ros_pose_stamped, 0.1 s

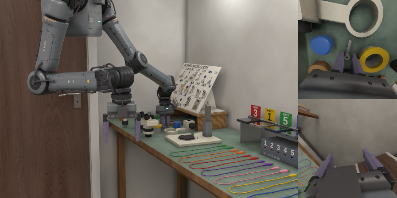R 269 -380 194, 0 0 -100, -96 -27 0, 94. L 346 546 21, 0 0 -100, -84 -54 0, 23. Base. Camera 505 -1591 528, -12 98 -16, 99 12 0
right_pose: {position: {x: 0.2694, y: -0.3797, z: 0.1942}, orientation: {x: 0.796, y: -0.606, z: -0.001, w: 0.001}}
right_gripper: {position: 0.0940}
left_pose: {position: {x: 0.3456, y: 0.5461, z: 0.0209}, orientation: {x: 0.878, y: -0.479, z: 0.000, w: 0.002}}
left_gripper: {position: 0.0228}
base: {forward: 0.0000, left: 0.0000, turn_left: 0.000}

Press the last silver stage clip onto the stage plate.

right_pose: {position: {x: 0.2694, y: -0.3796, z: 0.1942}, orientation: {x: 0.796, y: -0.605, z: -0.001, w: 0.001}}
left_pose: {position: {x: 0.3461, y: 0.5466, z: 0.0212}, orientation: {x: 0.877, y: -0.480, z: 0.000, w: 0.002}}
left_gripper: {position: 0.0000}
base: {forward: 0.0001, left: 0.0000, turn_left: 0.000}
